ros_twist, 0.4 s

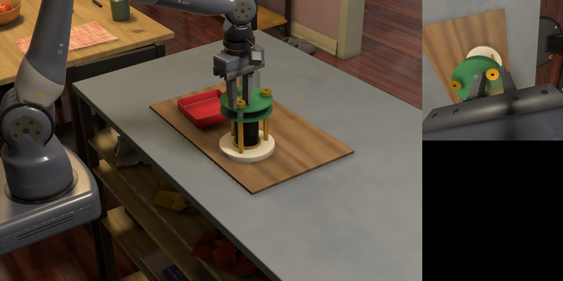R 497 -163 165, -1 0 -100, -99 -11 1, 32. Base. Camera -214 -1224 842, 44 73 -52, 85 -53 -4

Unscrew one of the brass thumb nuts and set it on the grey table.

twist: {linear: {x: 0.000, y: 0.000, z: 0.000}, angular: {x: -0.02, y: -0.02, z: -2.08}}
gripper: {position: 0.032}
cmd_vel: {linear: {x: 0.000, y: 0.000}, angular: {z: 0.000}}
